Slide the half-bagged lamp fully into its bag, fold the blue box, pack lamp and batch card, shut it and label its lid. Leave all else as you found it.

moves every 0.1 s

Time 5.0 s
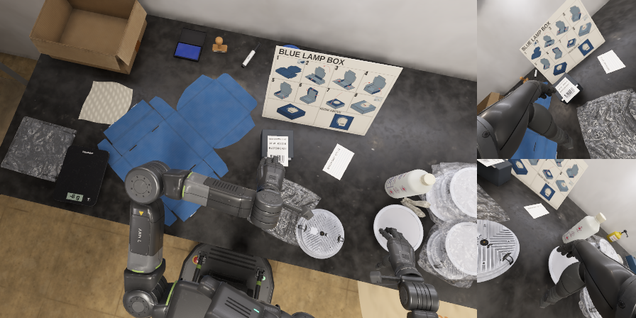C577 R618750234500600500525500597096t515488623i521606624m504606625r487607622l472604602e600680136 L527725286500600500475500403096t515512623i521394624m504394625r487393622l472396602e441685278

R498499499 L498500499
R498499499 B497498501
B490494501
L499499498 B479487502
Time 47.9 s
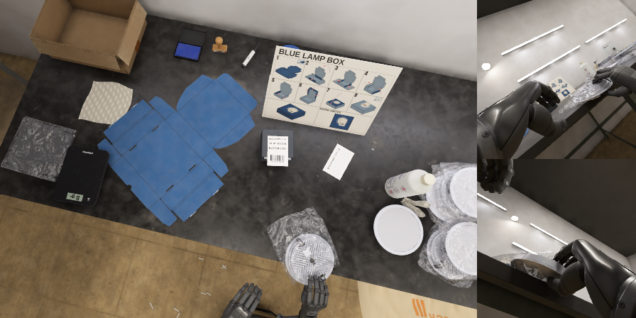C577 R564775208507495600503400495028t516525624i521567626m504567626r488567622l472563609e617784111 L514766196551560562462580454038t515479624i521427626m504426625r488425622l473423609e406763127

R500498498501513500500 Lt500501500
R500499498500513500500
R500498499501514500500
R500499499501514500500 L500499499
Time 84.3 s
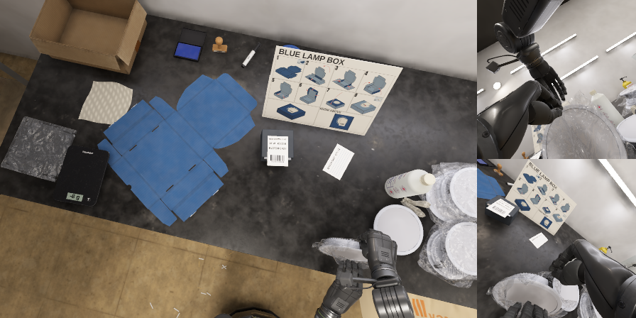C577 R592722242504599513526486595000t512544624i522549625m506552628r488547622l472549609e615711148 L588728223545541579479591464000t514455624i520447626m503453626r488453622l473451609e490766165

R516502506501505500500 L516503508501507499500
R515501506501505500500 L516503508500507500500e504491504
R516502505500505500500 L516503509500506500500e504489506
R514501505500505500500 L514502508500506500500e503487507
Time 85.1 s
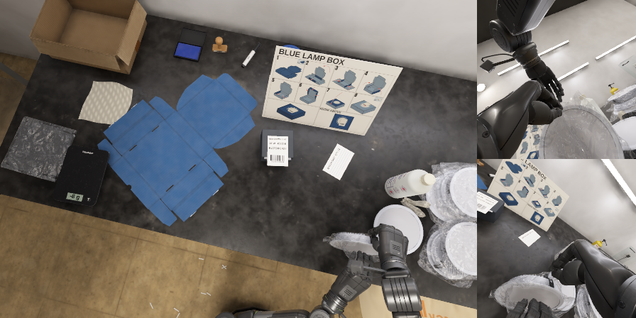C577 R600724246505599513534486593000t512544624i522549625m506552628r488547622l472549609e614711148 L597731228554541574476591467000t514455624i520447626m503453626r488453622l473451609e492761168

hold
hold
hold
hold
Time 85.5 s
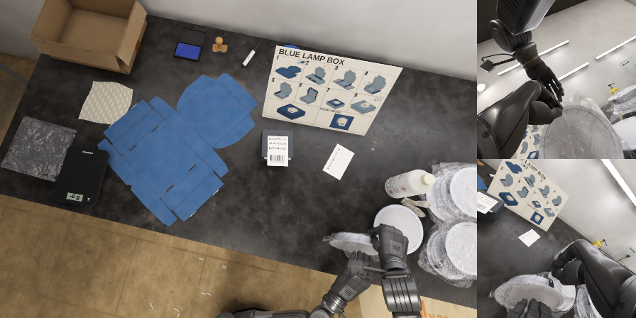C577 R600724246505599513534486593000t512544624i522549625m506552628r488547622l472549609e614711148 L597731228554541574476591467000t514455624i520447626m503453626r488453622l473451609e492761168

hold
hold
hold
R498497494 L498501496
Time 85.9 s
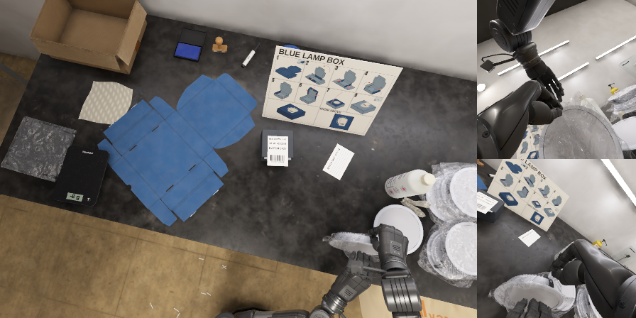C577 R600724246505599513534486593000t512544624i522549625m506552628r488547622l472549609e614711148 L597731228554541574476591467000t514455624i520447626m503453626r488453622l473451609e492761168

R497496490 L497504492
R497496487 L496506489
R496496487 L496506489
R497496487e508499496 L496506490
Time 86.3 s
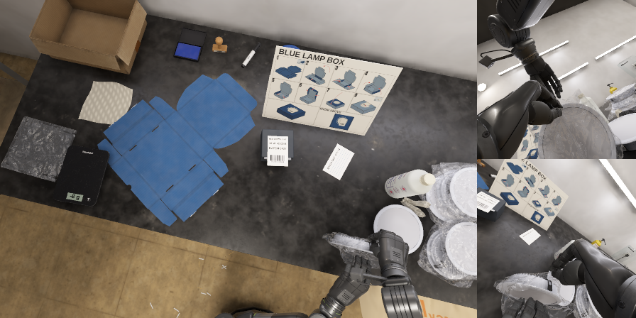C577 R599723242505599513535486593000t512544624i522549625m506552628r488547622l472549609e617712147 L596734224554541574476591467000t514455624i520447626m503453626r488453622l473451609e491764166

R496496487e508499495 L497507490
R497496487 L497506491
R496497487 L497507490
R497500489 L496508492
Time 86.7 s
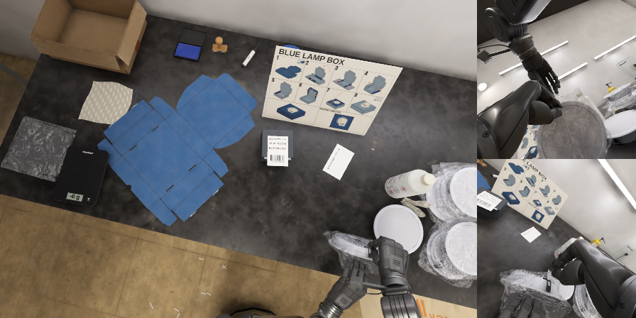C577 R598722237505599513534486593000t512544624i522549625m506552628r488547622l472549609e621712145 L595737220554541574476591467000t514455624i520447626m503453626r488453622l473451609e490767164

R497504491 L497509493
R498507494 L498510495
R498509495 L499511496
R498509496 L498511497
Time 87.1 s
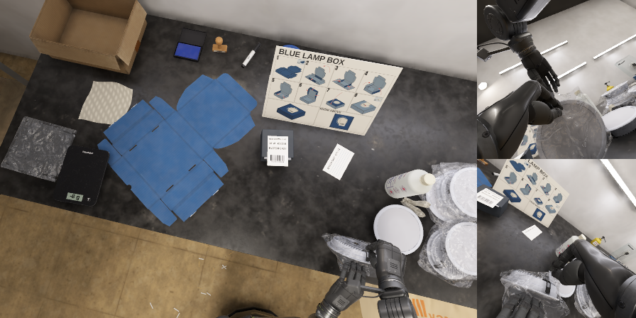C577 R598726235505599513534486593000t512544624i522549625m506552628r488547622l472549609e624715144 L595742219554541574476591467000t514455624i520447626m503453626r488453622l473451609e489770162

R498509496 L498510497
R498505497 L498505498
hold
hold
L499499499
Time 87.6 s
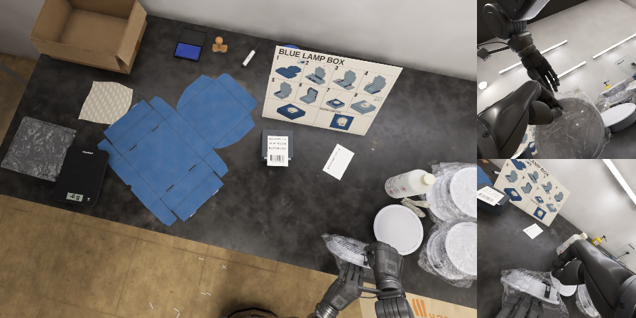C577 R598728234505599513534486593000t512544624i522549625m506552628r488547622l472549609e625716143 L595744218554541574476591467000t514455624i520447626m503453626r488453622l473451609e489772161

hold
hold
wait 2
R499495501 L499495501e499495505
R500491504 L500492503
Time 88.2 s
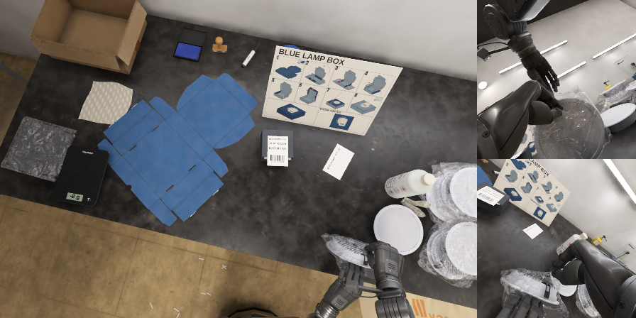C577 R598728235505599513535486593000t512544624i522549625m506552628r488547622l472549609e624716143 L595743219554541574476591467000t514455624i520447626m503453626r488453622l473451609e489772161

R500490507 L500491506
R501492508 L500492506
R502496509 L501494507
R502499508 L501497507
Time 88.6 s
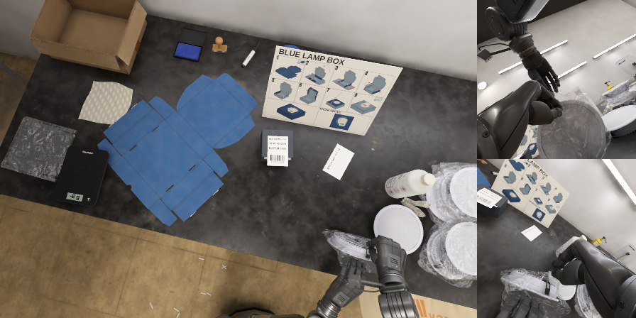C577 R599726238505599513534486593000t512544624i522549625m506552628r488547622l472549609e622714145 L596741222554541574476591467000t514455624i520447626m503453626r488453622l473451609e489769163

R500503504 L501501506
R499505498 L499503503
R498504492 L498504498
R497503489 L497504494
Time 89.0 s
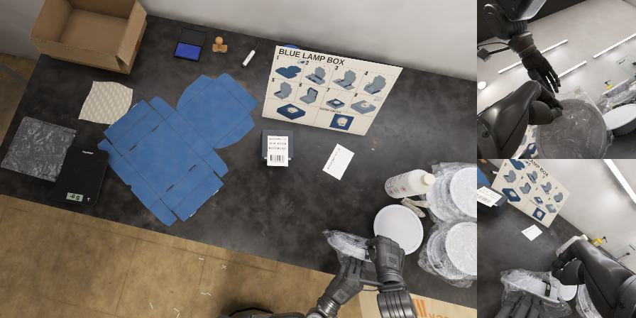C577 R599728238505599513534486593000t512544624i522549625m506552628r488547622l472549609e622716145 L596743223554541574476591467000t514455624i520447626m503453626r488453622l473451609e490769163

R496501488 L497503492
R495501487 L497502491
R496500487e507501495 L497502490
R496500488e506500496 L497501490
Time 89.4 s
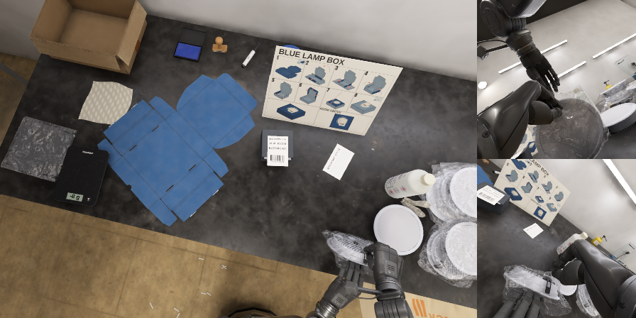C577 R598729233505599513534486593000t512544624i522549625m506552628r488547622l472549609e625717143 L595744219554541574476591467000t514455624i520447626m503453626r488453622l473451609e489771161

R497499492e503500498 L497500494
Re500501500 Lt504475488i500518493m502508495
Lt503483493i500513495m502506497
Lt503487495i501511496m502505497
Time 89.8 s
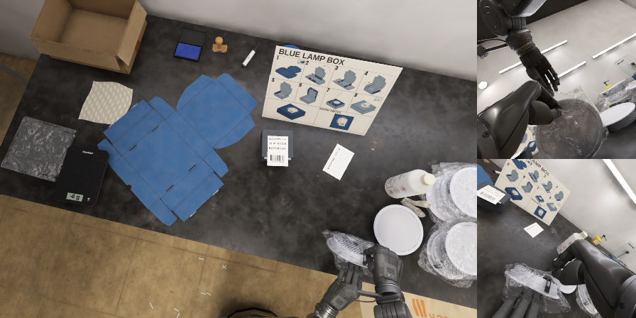C577 R597729232505599513535486593000t512544624i522549625m506552628r488547622l472549609e626717142 L595744218554541574476591467000t514455624i519445627m503452626r488453622l473451609e488772161

hold
R499499499
hold
hold
